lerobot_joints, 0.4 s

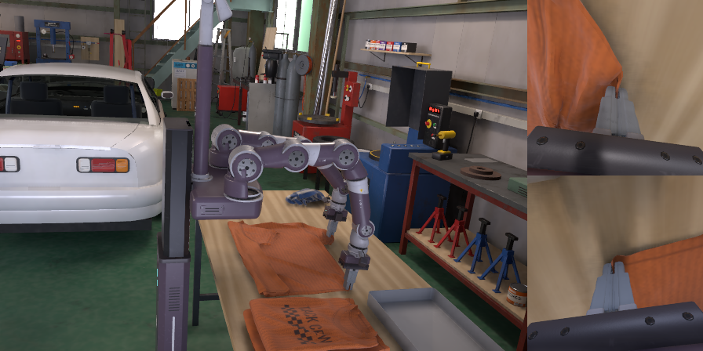R joints 7 78 -4 92 -2 22 -95, 450 -239 834, -13 0 -99, -99 0 13, 3. L joints 4 97 -14 54 0 51 -94, 561 221 834, -13 -1 -99, 99 -1 -13, 3. Torso joints 841. Base. Camera -266 -1679 1654, 24 93 -27, 97 -23 7
{"right_j1.pos": 6.9, "right_j2.pos": 77.5, "right_j3.pos": -3.8, "right_j4.pos": 91.6, "right_j5.pos": -2.3, "right_j6.pos": 21.8, "right_j7.pos": -94.7, "right_grip.pos": 3, "left_j1.pos": 3.6, "left_j2.pos": 96.9, "left_j3.pos": -14.1, "left_j4.pos": 54.1, "left_j5.pos": -0.2, "left_j6.pos": 50.7, "left_j7.pos": -93.7, "left_grip.pos": 4, "t1.pos": 840.8, "forward.pos": 0.0, "left.pos": 0.0, "turn_left.pos": 0.0}

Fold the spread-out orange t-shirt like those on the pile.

{"right_j1.pos": 7.2, "right_j2.pos": 75.5, "right_j3.pos": -2.9, "right_j4.pos": 94.6, "right_j5.pos": -1.6, "right_j6.pos": 17.2, "right_j7.pos": -95.6, "right_grip.pos": 0, "left_j1.pos": 3.8, "left_j2.pos": 89.7, "left_j3.pos": -11.8, "left_j4.pos": 65.9, "left_j5.pos": -0.1, "left_j6.pos": 37.0, "left_j7.pos": -93.6, "left_grip.pos": 1, "t1.pos": 840.5, "forward.pos": 0.0, "left.pos": 0.0, "turn_left.pos": 0.0}
